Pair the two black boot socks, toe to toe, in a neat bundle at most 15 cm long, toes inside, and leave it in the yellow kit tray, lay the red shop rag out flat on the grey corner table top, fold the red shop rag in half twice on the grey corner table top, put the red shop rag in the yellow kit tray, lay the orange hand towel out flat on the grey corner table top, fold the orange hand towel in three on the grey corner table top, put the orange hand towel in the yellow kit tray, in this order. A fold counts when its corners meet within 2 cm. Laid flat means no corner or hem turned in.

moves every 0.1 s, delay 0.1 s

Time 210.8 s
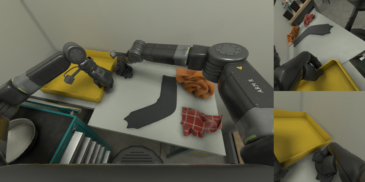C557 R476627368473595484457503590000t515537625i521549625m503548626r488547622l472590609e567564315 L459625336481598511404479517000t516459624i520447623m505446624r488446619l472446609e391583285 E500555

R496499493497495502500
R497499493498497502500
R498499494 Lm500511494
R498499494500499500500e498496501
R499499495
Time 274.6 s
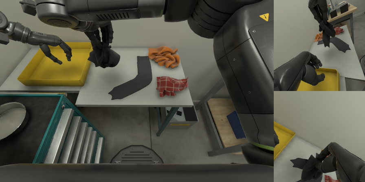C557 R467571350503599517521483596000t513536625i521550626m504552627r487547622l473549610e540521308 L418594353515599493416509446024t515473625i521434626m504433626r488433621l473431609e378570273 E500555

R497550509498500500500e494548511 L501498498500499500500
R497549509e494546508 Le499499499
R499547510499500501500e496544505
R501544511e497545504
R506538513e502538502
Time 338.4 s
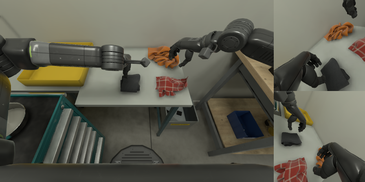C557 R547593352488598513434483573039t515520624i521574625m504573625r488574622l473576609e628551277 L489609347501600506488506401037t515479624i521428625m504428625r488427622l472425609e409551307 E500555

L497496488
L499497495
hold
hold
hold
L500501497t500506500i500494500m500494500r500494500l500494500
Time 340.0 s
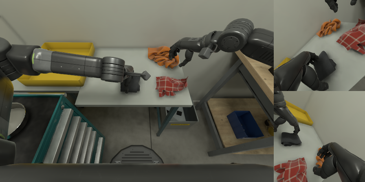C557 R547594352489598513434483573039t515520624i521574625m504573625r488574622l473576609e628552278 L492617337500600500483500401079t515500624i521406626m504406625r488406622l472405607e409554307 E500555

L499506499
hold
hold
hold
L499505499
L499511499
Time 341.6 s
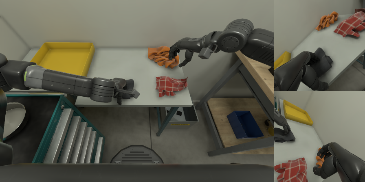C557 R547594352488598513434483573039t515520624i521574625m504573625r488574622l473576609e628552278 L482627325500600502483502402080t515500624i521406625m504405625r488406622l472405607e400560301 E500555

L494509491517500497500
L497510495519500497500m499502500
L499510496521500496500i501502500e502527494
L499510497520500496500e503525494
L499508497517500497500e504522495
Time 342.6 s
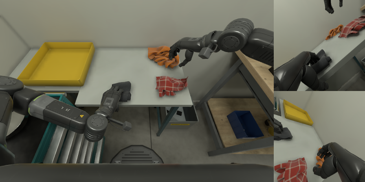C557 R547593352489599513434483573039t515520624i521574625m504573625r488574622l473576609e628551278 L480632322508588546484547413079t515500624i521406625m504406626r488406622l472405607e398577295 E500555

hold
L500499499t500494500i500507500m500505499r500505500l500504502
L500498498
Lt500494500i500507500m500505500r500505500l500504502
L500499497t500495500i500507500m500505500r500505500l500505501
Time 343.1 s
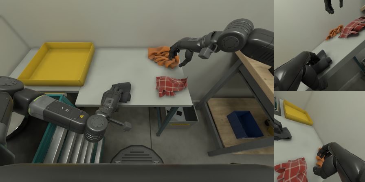C557 R547594352489598513434483573039t515520624i521574625m504573625r488574622l473576609e628552278 L480632321508588546485547413070t515495624i521410625m504409625r488410622l472408608e398577295 E500555

L500499497t500495500i500507500m500505500r500505500l500506501
L500498497t500495500i500507500m500505500r500505500l500503500
L500498497t500495500i500507500m500505500r500505500
L500498497t500495500m500505500r500505500l499497498
L500498497t500496500i500506500m500505500r500505500l499497498
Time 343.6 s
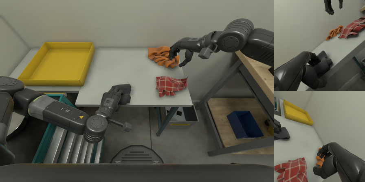C557 R547594352489598513434483573039t515520624i521574625m504573625r488574622l473576609e628552278 L480631320508588546485547413055t515487624i521417625m504416625r488418622l473417611e398578295 E500555

L500498497t500496500m500505500r500505500l499497498
L500498497t500496500i500505500m500505500r500505500l499497498
L500499497t500496500i500505500m500505500r500505500l499492498
L499498497t500496500m500505500r500505500
L499498497t500497500i500505500m500505500r500505500
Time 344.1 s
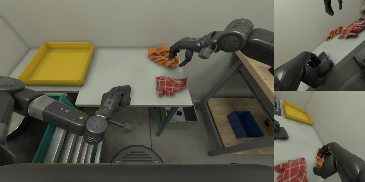C557 R547594352489598513434483573039t515520624i521574625m504573625r488574622l473576609e628552278 L480630320508588546485547413045t515482624i521422625m504422625r488424622l473414610e398578295 E500555

L499498496t500497500m500505500r500505500
L499498497t500497500i500504500m500505500r500505500
L499498497t500497500i500504500m500505500r500505500
L498497497t500497500i500504500m500505500r500506500
L498497496t500497500i500504500m500505500r500506500
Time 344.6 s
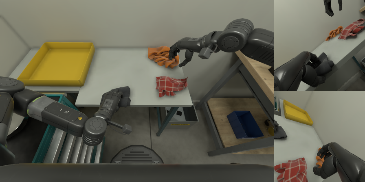C557 R547594352489598513434483573039t515520624i521574625m504573625r488574622l473576609e628552278 L480630318508588546484547413036t515478624i521427625m504428625r488431622l472410609e398578295 E500555

Lt500497500i500504500m500505500r500506500
L499498497t500496500i500504500m500505500r500506500
L499498497i500504500m500505500r500506500
L499497496t500496500i500505500m500506500r500506499
Lt500496500i500505500m500506500r500506499
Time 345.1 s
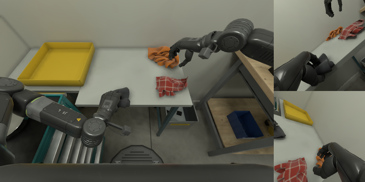C557 R547594352489598513434483573039t515520624i521574625m504573625r488574622l473576609e628552278 L479629317508588546484547413026t515474624i521432625m504434626r488440622l472410609e398578295 E500555

L499497497t500496500i500505500m500506499r500506499
L499497497t499495500i500506500m500507499r500505500
L499497496t499495500i500506500m500507499r500505500
L499498497t500495500i500507500r500505500
Lt500493499i500508499m500507499r500506500
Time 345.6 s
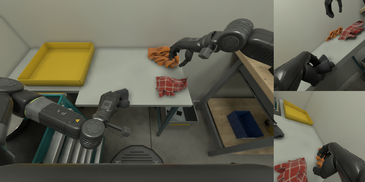C557 R547594352489598513434483573039t515520624i521574625m504573625r488574622l473576609e628552278 L479627316508588546485547413017t515471625i521438626m504441626r488447622l472410609e398578295 E500555

L499499498t500492499i500509499m500507499r500506500
Lt500497499i500509499m500507499e502498502
Li499504499m500508499
Lt500490498i499507498m500504498r500501499
Lt502477493i499512495m501506496
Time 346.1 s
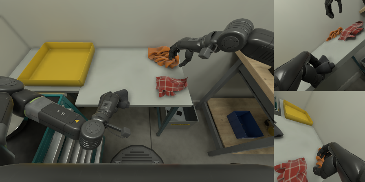C557 R547594352489598513434483573039t515520624i521574625m504573625r488574622l473576609e628552278 L479627315508588546484547413014t515473626i521443627m503445627r487452623l472410609e398578295 E500555

Lt503468489i499517493m501508495l501501500
Lt504466487i498519492m501510495
Lr501502499
Lt504469487l500502501
hold
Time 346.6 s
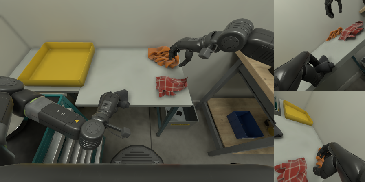C557 R547594352489598513434483573039t515520624i521574625m504573625r488574622l473576609e628552278 L479627315508588546484547413009t514468625i519444626m504444627r487450623l473411609e398578295 E500555

hold
Ll500499500
hold
Lr501506497
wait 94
R503501500500498500500t500503500i500497500m500498500r500497500l500497500 L499495504499500500500
R507504500500497501500t500505500i500495500m500496500r500495500l500495500 L499489510498500500500
R514509501501494501500i500495500m500496500 L498478519497501501500
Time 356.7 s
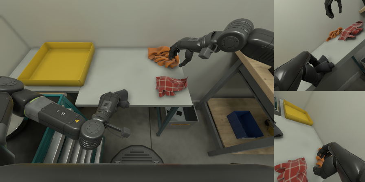C557 R547594352488598513433483573038t515521624i521573625m504573625r488573622l473575609e628552278 L479627315508589546484547413008t514467625i518443626m504444627r487451622l472412610e398577295 E500555

R518513501501491501500t500504500i500499500m500499500 L497469526496502501500e487465500
R523517502500489500500t500508498i500497499m500498499 L490463531496502501500e480456494
R525518502500488500500t500501500i500499500m500499500 L481462533e473456484
R525518502500488501500t500504499i500496500m500498500 L470463533499499500500e467462473
R525517502501488501500t500496501i500501501m500500501 L463464534500498499500e465468465
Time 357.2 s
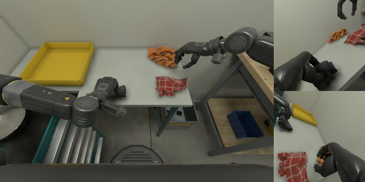C557 R556600353486598511424482562024t515529623i521568625m504569624r488569622l473571609e630555273 L476614327508591540481541411008t514467624i518443626m504444627r487451622l472412610e390561293 E500555

R525517502501488501500i500501500 L459466533501497499500e467473462
R524516502501488501500 L458466534502497499500
R522515502501489501500 L459466534
R519513502501491500500 L459467534502497500500
R513509501501494500500 L458470534502497500500
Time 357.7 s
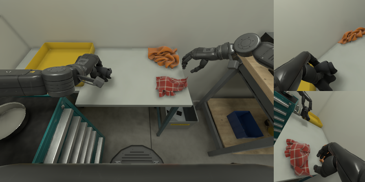C557 R568609355481598509414479547028t515525624i521568625m504569625r488569622l473571609e631560272 L458598344507591541485542411008t514467624i518443626m504444627r487451622l472412610e376549276 E500555

R507505500 L456476534502497500500
R502501499500499500500 L453485535502497499500
L450492535502496499500e494498484
L448498535502496500500e495500489
L448500534502496500500e498498493
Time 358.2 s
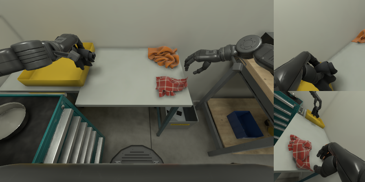C557 R572611355481598509411479541028t515525624i521568625m504569625r488569622l473571609e631561272 L436588361506590544489544411008t514467624i518443626m504444627r487451622l472412610e371546266 E500555

R500499500 L449502534502496500500
L448501535503496500500
L449501535503496500500
L448501535502496500500
L449501534502496500500
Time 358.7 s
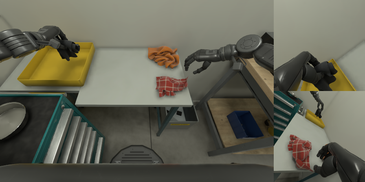C557 R572611355481598509411479542028t515525624i521568625m504569625r488569622l473571609e631561272 L409589379503588547495547412008t514467624i518443626m504444627r487451622l472412610e372546266 E500555

L450501535502496500500
L450503535502496500500e513491523
L453505534502496500500
L463505526502496500500
L476505518502497500500
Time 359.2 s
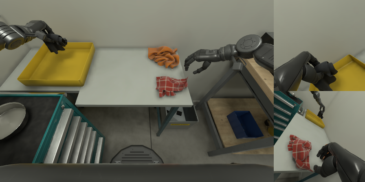C557 R572611355481598509411479542028t515525624i521568625m504569625r488569622l473571609e631561272 L388591394501587549500549413008t514467624i518443626m504444627r487451622l472412610e376543274 E500555

L484504513e511500515
L486505512501498501500e512498516
L484504512501497501500e511505514
L483503514502497501500e507515513
Re500499501 L480507517501497500500e507533512
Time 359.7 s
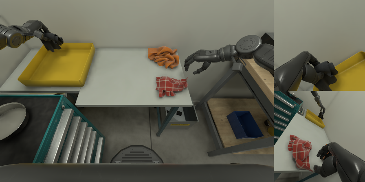C557 R572612355481598509411479542028t515525624i521568625m504569625r488569622l473571609e631561272 L378594402498586551503551414008t514467624i518443626m504444627r487451622l472412610e381542282 E500555

L476509519501497500500e511541516
L473510521501497500500e519542523
L476514518501497500500e524538525
L482509515502497500500e526527524
L490504508
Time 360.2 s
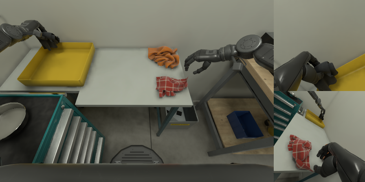C557 R572611355481598509412479542028t515525624i521568625m504569625r488569622l473571609e631560272 L368598411496586552507552415008t514466624i518443626m504444627r487451622l472412610e388558290 E500555

L496502503
hold
hold
hold
hold
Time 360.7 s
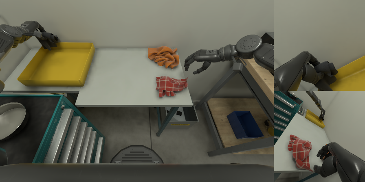C557 R572611355481598509412479542028t515525624i521568625m504569625r488569622l473571609e631560272 L365600413495585553509553416008t514466624i518443626m504444627r487451622l472412610e393562294 E500555

hold
L501497499
R501499499 L502497499
hold
hold
hold
hold
hold
hold
hold
R500499499
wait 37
L500502498
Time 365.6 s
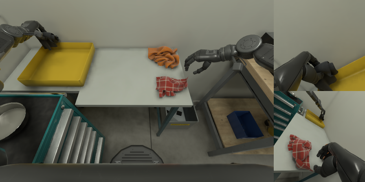C557 R572612355481598509411479542028t515525624i521568625m504569625r488569622l473571609e631560272 L365600413495585553509553416008t514466624i518443626m504444627r487451622l472412610e392562294 E500555

L500507497
L500514496
L500519496
L500522493499500500500
L500523489
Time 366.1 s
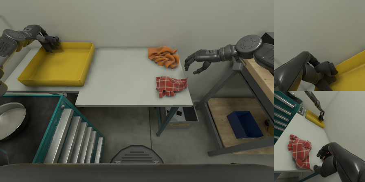C557 R572612355481598509411479542028t515525624i521568625m504569625r488569622l473571609e631560272 L365607412495585552509553415008t514466624i518443626m504444627r487451622l472412610e393566294 E500555

L500521482498501500500
L500520477497502500500
L499518473496502499500
L500518473496502499500
L501517475496502499500
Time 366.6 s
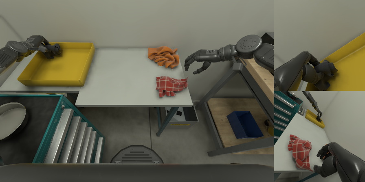C557 R572612355481598509411479542028t515525624i521568625m504569625r488569622l473571609e631560272 L365617402496588548507548413008t514466624i518443626m504444627r487451622l472412610e384568284 E500555

L501515478497503500500
L500513480497503500500
L500511482
L500508486498501500500
L501506490498501500500
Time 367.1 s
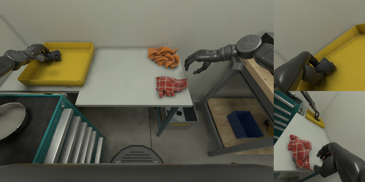C557 R572612355481598509411479542028t515525624i521568625m504569625r488569622l473571609e631561272 L365624393498590545504545411008t514467624i518443626m504444627r487451622l472412610e379568277 E500555

L500503495
hold
hold
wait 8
Lt504474490i502515494m501508496r501501499
L500498498t502490496i502501498m500497498r499491501l501502500
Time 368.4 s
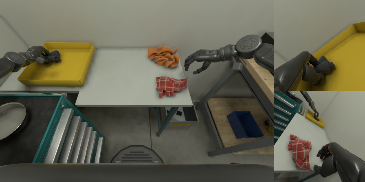C557 R572612355481598509411479542028t515525624i521568625m504569625r488569622l473571609e631561272 L365625392498590543503543410008t514467624i518443626m504444627r487451622l472412610e379569277 E500555

Lt501509500i502483501m500482500r498475502l501510501
L500497498t501516500i500481499m500481499r500475500l501509500
Lt500519500i500483498m500483498r500484499l500504499
L500496498t500512500m500493499r501495499l500499498
L501496498t500504500i500498500m500498500r501496499l499497499
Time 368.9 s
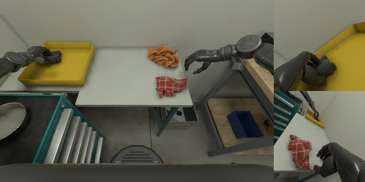C557 R572612355481598509411479542028t515525624i521568625m504569625r488569622l473571609e631561272 L365625392498590543503543410040t515480624i521425625m504424625r487426622l473423611e379568276 E500555

Lt500499500l500499499
L501497498m500501500e499496500
L500497498e499496500
Le499497499
L500497498
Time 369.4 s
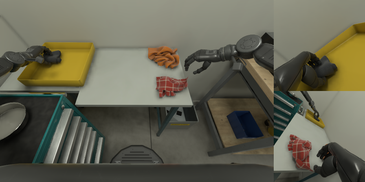C557 R572612355481598509411479542028t515525624i521568625m504569625r488569622l473571609e631561272 L365624391498590543503543410045t515483624i521423625m504423625r488422622l472421609e378566276 E500555

hold
L500497498
hold
hold
L501498499
hold
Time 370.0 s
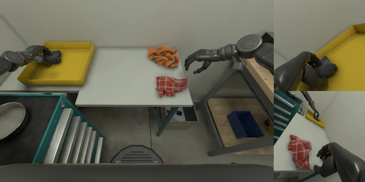C557 R572611355481598509411479542028t515525624i521568625m504569625r488569622l473571609e631560272 L365623391498590543503543410045t515483624i521423625m504423625r488422622l472421609e378565276 E500555

hold
L500498496
L500497492
L500496486
L501493482500501500500
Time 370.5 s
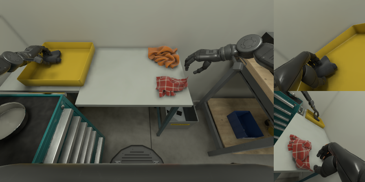C557 R572611355481598509411479542028t515525624i521568625m504569625r488569622l473571609e631560272 L365623389498590543503543410045t515483624i521423625m504423625r488422622l472421609e377564274 E500555

L503484480498503500500
L505474481495505500500e490473486
L507463483492506500500e492468488
L509458486491507500500e494473490
L508463489492507500500e497480491
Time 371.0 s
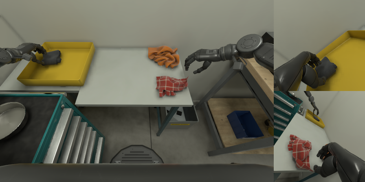C557 R572611355481598509411479542028t515525624i521568625m504569625r488569622l473571609e631560272 L367612381501593537497537407045t515483624i521423625m504423625r488422622l472421609e372554268 E500555

L505474492494505500500e498489496
L503485496
hold
hold
hold
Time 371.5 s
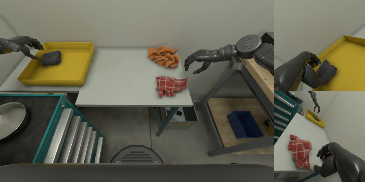C557 R572612355481598509411479542028t515525624i521568625m504569625r488569622l473571609e631561272 L369604378502595531492531405045t515483624i521423625m504423625r488422622l472421609e371549265 E500555

hold
R501504499 L507495498499502499500t500495500i500505500m500505500r500505500l500505500
R501510499 L516490497498504497500
R500519499 L530483495496507495500i500505500m500505500r500505500l500505500
R500525499 L540479494495509493500t500496500i500504500m500504500r500504500l500504500
R501529499 L548477492494511492500i500502500m500501500
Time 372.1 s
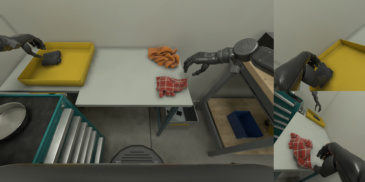C557 R572616355481598509411479542028t515525624i521568625m504569625r488569622l473571609e631562272 L376600377509596527488528405035t515479624i521428625m504428625r488428622l472426609e371548265 E500555

R501529499 L551479492493512491500t501488498i500507499m500503499
R500525499 L553482491492513489500t500499500i500501500m500501500e505493509
R500520499 L553487491490513488500t500492498i500505499m500503499e507493514
R501513499 L550492490490513488500t499505501i500497500m500500501
R500509499 L547494491490512489500
